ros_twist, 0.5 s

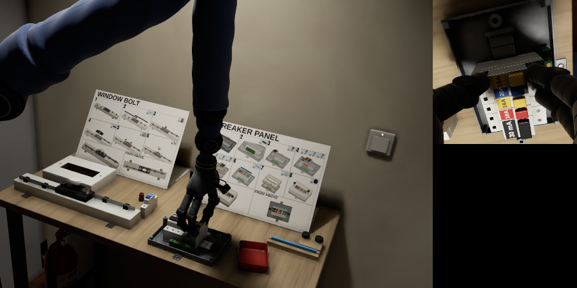R 155 -742 83, 1 2 -100, -70 71 1, 46, tips 0 -28 177, 15 33 179, -15 48 178. Base. Camera -966 -582 829, 90 -15 -40, -12 -99 9

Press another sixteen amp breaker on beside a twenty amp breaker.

twist: {linear: {x: 0.001, y: 0.001, z: -0.018}, angular: {x: 0.00, y: 0.00, z: 0.00}}
gripper: {position: 0.031}
thumb: {thumb_x: 0.000, thumb_y: 0.000, thumb_z: 0.000}
index: {index_x: 0.000, index_y: 0.000, index_z: 0.000}
middle: {middle_x: 0.000, middle_y: 0.000, middle_z: 0.000}
cmd_vel: {linear: {x: 0.000, y: 0.000}, angular: {z: 0.000}}
